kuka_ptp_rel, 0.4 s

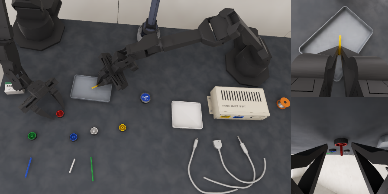R joints 8 13 135 96 38 -137, 418 -293 20, 38 67 -64, -87 50 1, 50. L joints 73 50 56 -10 39 -151, 282 -165 24, 27 -51 -82, -77 -62 13, 3. Camera 695 -54 844, -43 8 -90, -11 98 14

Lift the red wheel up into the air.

R: PTP_REL {A1 0.54, A2 1.41, A3 -0.47, A4 2.35, A5 -0.19, A6 -1.98}
L: PTP_REL {A1 -0.07, A2 0.13, A3 0.82, A4 0.02, A5 -1.35, A6 0.00}
L: GRIP(0.0)
